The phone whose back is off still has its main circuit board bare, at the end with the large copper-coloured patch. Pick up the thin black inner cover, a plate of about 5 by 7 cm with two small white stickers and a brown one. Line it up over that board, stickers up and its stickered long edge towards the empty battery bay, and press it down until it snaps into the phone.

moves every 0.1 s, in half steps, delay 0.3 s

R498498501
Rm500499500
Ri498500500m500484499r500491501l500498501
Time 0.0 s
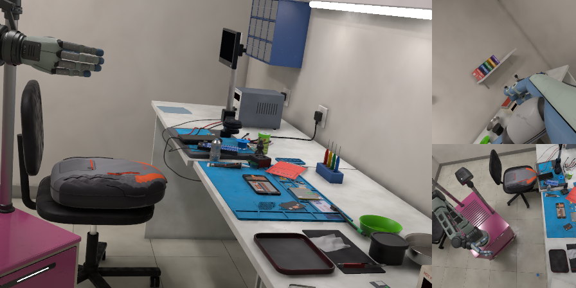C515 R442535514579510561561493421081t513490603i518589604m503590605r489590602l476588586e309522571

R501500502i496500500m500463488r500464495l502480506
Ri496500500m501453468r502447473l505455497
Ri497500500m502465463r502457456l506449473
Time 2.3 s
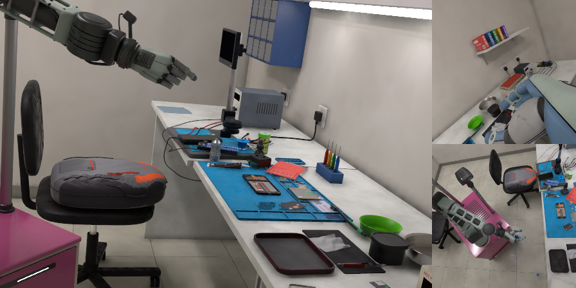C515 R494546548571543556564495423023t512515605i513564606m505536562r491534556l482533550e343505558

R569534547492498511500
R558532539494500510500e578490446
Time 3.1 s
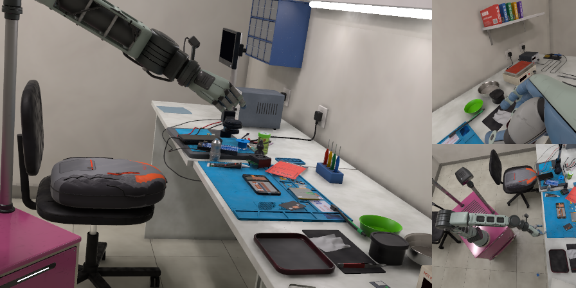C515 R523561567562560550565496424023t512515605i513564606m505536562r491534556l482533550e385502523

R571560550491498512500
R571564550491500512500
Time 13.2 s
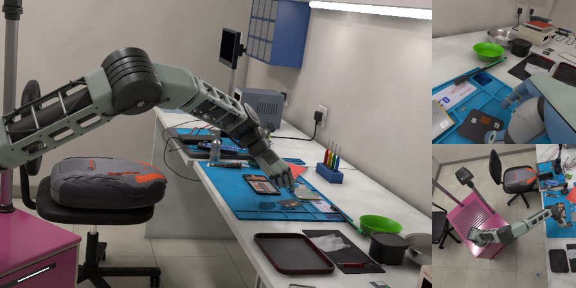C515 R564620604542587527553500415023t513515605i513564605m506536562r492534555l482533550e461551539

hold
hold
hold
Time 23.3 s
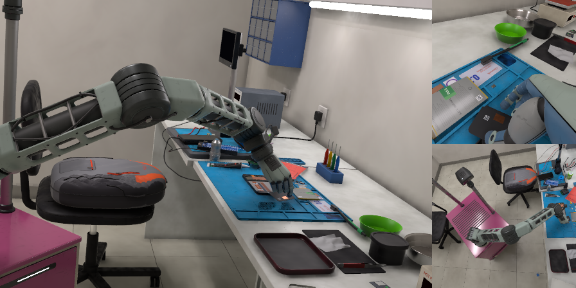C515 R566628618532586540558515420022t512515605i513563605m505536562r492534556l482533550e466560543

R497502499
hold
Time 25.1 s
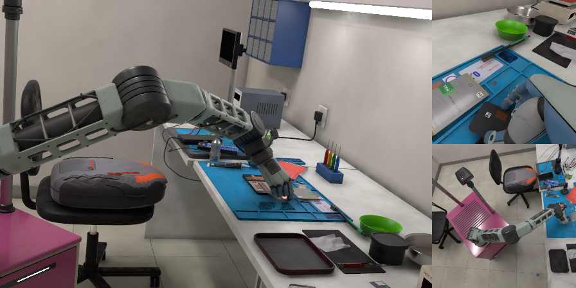C515 R566629618532586540558515420022t513515605i513564606m505536562r492534556l482533550e467560543

Ri500501499
R498502501t499504500i500493499
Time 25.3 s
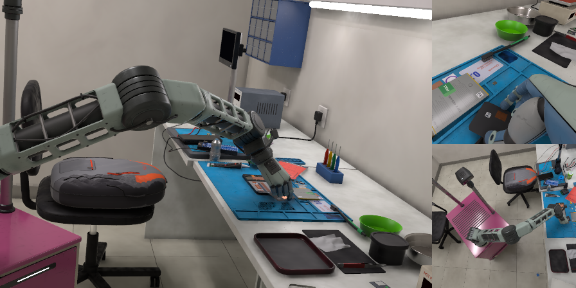C515 R566629618532586540558515420022t513515605i512563606m505536562r492534556l482533550e467560543

R498500501t500505500
Ri500495500
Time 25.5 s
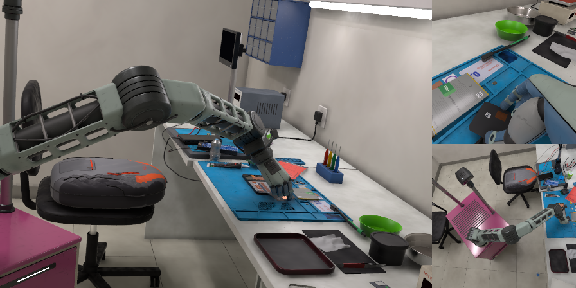C515 R566629618532586540558515420022t513515605i513563606m506536562r492534556l482533550e467560543

Rt500502500i501498500
R498498501t500507499i501494499m500500499r500500498l500500499
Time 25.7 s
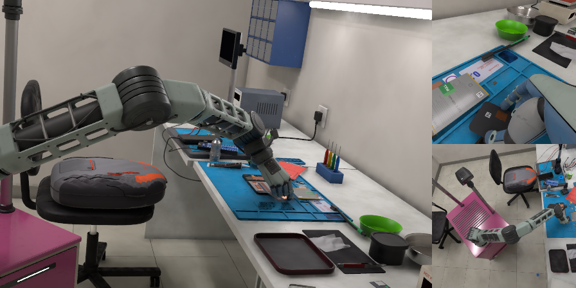C515 R566629618532586540558516420020t513516605i512561605m506536562r492534556l482533550e467560543

Rm500500497l501500498
Rr500500497
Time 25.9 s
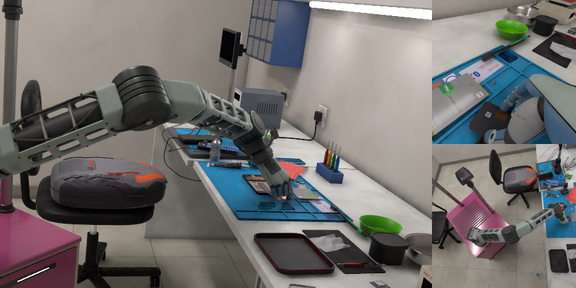C515 R566629618532586540558516420020t513516605i513561606m506536562r492534556l482533550e467560543

Rm500500497l501500498
hold
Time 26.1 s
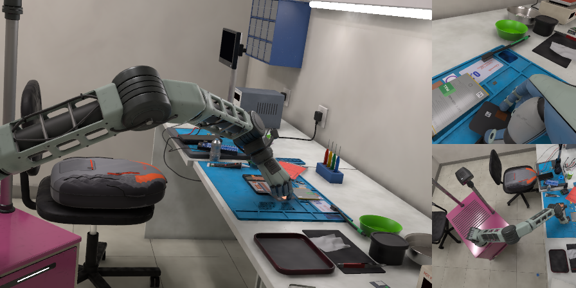C515 R566629618532586540558516420020t513517605i513561606m506536561r492534554l482533549e467560543

Rm500500497r500500498l500500498
hold
hold
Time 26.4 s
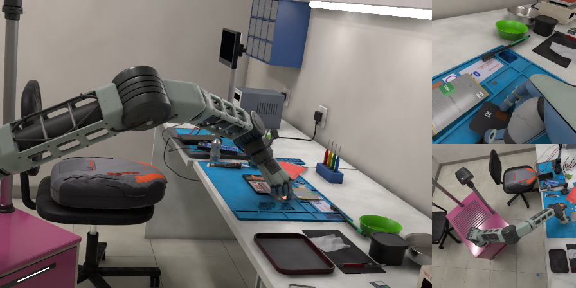C515 R566629618532586540558516420020t513517605i513561606m506536558r492533552l483533547e467560543

R497496499m500501499r499501499l500501499
hold
R498494501t499506499
R498492501t499505499i500495499m500500501
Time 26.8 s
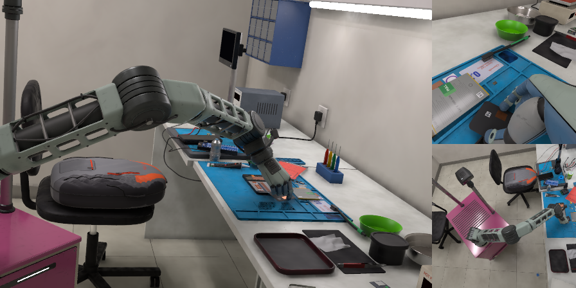C515 R566629618532586540558516420020t513517605i513561606m506537556r492534551l482534546e467560543

Rt500505499
R499492498
R499490498i501495499
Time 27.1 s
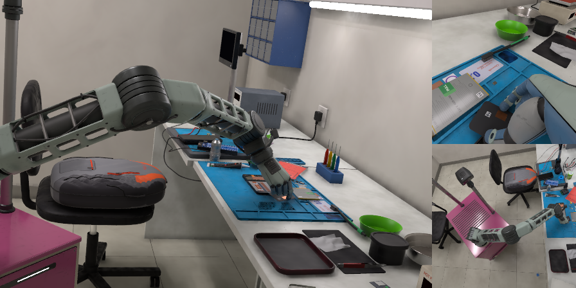C515 R566629618532586540558516420020t513516605i513561606m506537556r491534550l482534545e466560543

R497490499
R497490499
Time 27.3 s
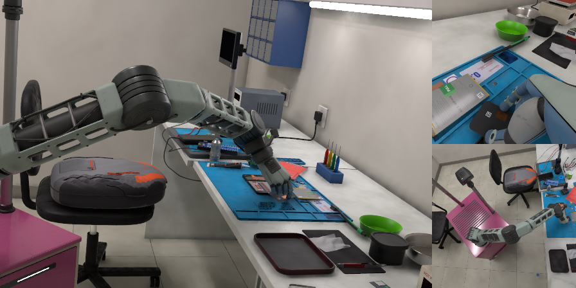C515 R566628618532586540558515420020t513516605i512561606m506537556r491534550l482534545e466560543

R498488501
hold
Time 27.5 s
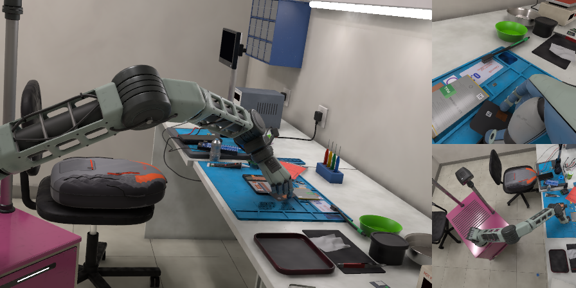C515 R566627618532586540558515420020t513516605i512561605m506537557r491534550l482534545e466560543

hold
hold
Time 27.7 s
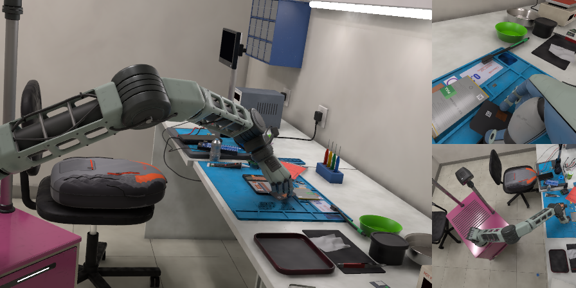C515 R566627618532586540558515420020t513516605i513561605m506537557r491534550l482534545e466559543

R496494502500502500500
R496490505498504501500
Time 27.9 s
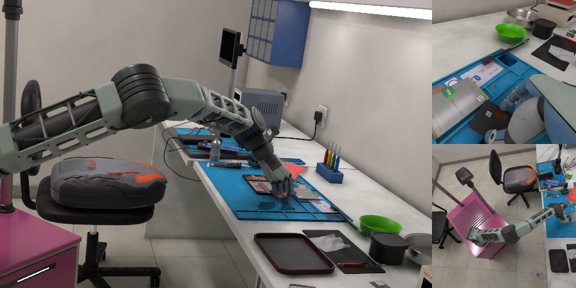C515 R566626618532586540558515420020t513516605i513561605m506537557r491534550l482534545e466559543

R491486509496506500500
R488486516496508500500
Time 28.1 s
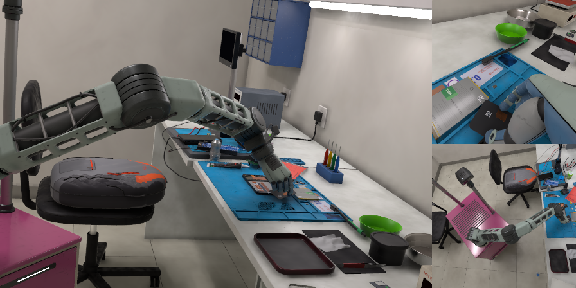C515 R566626618532586540558516420020t513516605i513561605m506537557r491534550l482534545e466559544

R486486524496510500500
R485488526494512501500
